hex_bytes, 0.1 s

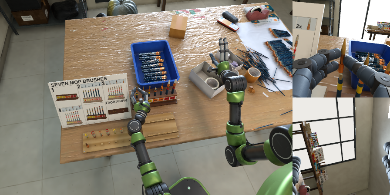R 393 753 764, -17 -26 95, 4 -97 -25, 126, tips 0 -75 146, 12 74 147, -12 74 147. L -23 970 638, -27 0 96, 96 0 27, 3, tips 0 11 145, 12 -8 147, -12 -10 146. Base. Camera 1912, 3 85 52, 100 -3 0

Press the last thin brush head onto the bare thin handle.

800800800800800800000800800800800800800800800800800800800800800800FFF800800800800800800800800800800800800
